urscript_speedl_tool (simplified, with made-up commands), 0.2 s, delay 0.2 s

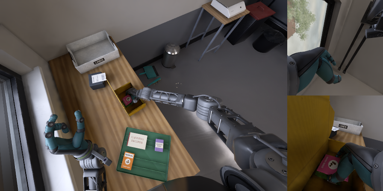R -115 841 317, -35 91 -23, -55 0 83, 44, tips 15 7 124, 15 88 125, 6 44 65, -10 42 58. L -206 301 61, 16 -54 83, 57 73 36, 25, tips 15 -19 124, 16 -75 126, 6 -44 74, -10 -40 66. Base. Head -22 68. Camera 896, 0 93 38, 100 0 0

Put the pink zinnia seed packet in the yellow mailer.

right: speedl(in_tool([-0.017, 0.003, 0.037, 0.00, 0.00, 0.00]), a=5)
right: rq_move(180)
right: set_thumb([0.000, 0.000, 0.000])
right: set_index([0.001, 0.006, -0.001])
right: set_middle([0.000, 0.000, 0.000])
right: set_ring([0.000, 0.000, 0.000])
left: speedl(in_tool([0.000, 0.000, 0.000, 0.00, 0.00, 0.00]), a=5)
left: rq_move(190)
left: set_thumb([0.000, 0.000, 0.000])
left: set_index([0.000, 0.000, 0.000])
left: set_middle([0.000, 0.000, 0.000])
left: set_ring([0.000, 0.000, 0.000])
set_base([0.000, 0.000, 0.00])
set_head([0.00, 0.00])
